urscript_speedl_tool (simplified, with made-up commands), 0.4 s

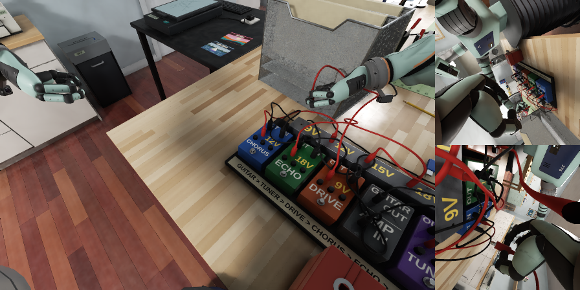R 202 312 398, -64 48 61, -71 -4 -71, 1, tips 16 29 90, 19 47 91, 5 38 52. L -270 208 325, 73 45 52, -56 -3 82, 12, tips 14 -23 90, 14 -57 91, 5 -37 62. Base. Head 16 38. Camera 480, -5 78 63, 100 6 0

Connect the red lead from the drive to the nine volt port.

right: speedl(in_tool([0.016, -0.003, 0.007, 0.00, 0.00, 0.00]), a=5)
right: rq_move(255)
right: set_thumb([-0.001, -0.014, 0.007])
right: set_index([-0.005, 0.013, 0.007])
right: set_middle([0.000, 0.000, 0.000])
left: speedl(in_tool([0.000, 0.000, 0.000, 0.00, 0.00, 0.00]), a=5)
left: rq_move(218)
left: set_thumb([0.000, 0.000, 0.000])
left: set_index([0.000, 0.000, 0.000])
left: set_middle([0.000, 0.000, 0.000])
set_base([0.000, 0.000, 0.000])
set_head([0.00, 0.00])
